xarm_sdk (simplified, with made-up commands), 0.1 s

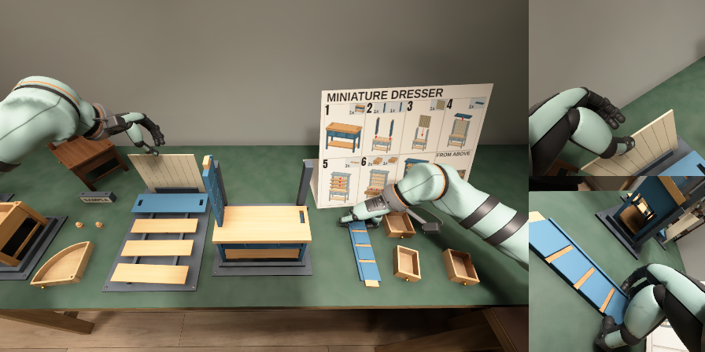R 461 -242 -2, 0 0 -100, 6 100 0, 25, tips 13 14 91, 13 65 91, 5 38 53. L 573 241 180, 2 -34 -94, -100 1 -3, 22, tips 13 -22 104, 18 -56 105, 4 -57 105. Base. Camera 181 -1 522, 66 -1 -75, -1 -100 0
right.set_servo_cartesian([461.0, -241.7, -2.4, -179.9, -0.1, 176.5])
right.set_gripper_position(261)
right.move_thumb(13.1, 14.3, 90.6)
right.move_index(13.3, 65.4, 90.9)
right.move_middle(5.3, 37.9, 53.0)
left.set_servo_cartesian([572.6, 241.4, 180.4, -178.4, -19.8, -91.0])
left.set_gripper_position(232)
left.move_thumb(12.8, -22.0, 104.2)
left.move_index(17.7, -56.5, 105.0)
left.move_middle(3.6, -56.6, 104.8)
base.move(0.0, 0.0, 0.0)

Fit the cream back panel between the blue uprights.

right.set_servo_cartesian([460.9, -242.2, -4.4, -179.9, -0.1, 176.4])
right.set_gripper_position(100)
right.move_thumb(14.9, 33.0, 85.4)
right.move_index(16.3, 47.4, 83.9)
right.move_middle(5.3, 37.9, 52.9)
left.set_servo_cartesian([573.7, 242.6, 161.8, -178.4, -19.8, -90.5])
left.set_gripper_position(235)
left.move_thumb(12.9, -21.5, 104.2)
left.move_index(17.7, -56.7, 105.1)
left.move_middle(3.6, -56.7, 104.8)
base.move(0.1, 0.1, 0.0)
